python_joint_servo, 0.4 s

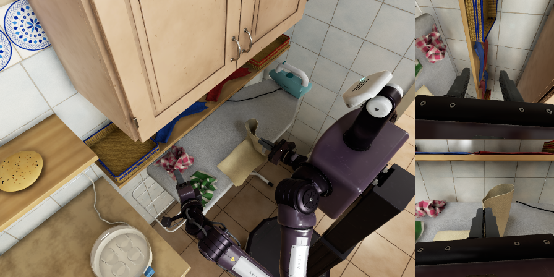R joints -16 23 -67 121 64 -1 -12, 385 -33 1047, 99 9 -9, 9 -99 9, 3. L joints -47 36 75 132 -54 17 -22, 399 420 1243, 91 -33 -26, 25 -9 97, 51. Torso joints 845. Base. Camera -28 653 2140, 44 -38 -81, -67 -74 -2
right.servo_j([-0.276, 0.399, -1.173, 2.115, 1.120, -0.026, -0.201])
right.gripper.move(0.003)
left.servo_j([-0.822, 0.620, 1.315, 2.303, -0.949, 0.295, -0.393])
left.gripper.move(0.051)
torso.move(0.845)
base.move(0.000, 0.000, 0.000)

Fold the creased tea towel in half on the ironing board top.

right.servo_j([-0.262, 0.327, -1.199, 2.034, 1.128, -0.016, -0.311])
right.gripper.move(0.000)
left.servo_j([-0.822, 0.620, 1.315, 2.304, -0.949, 0.294, -0.392])
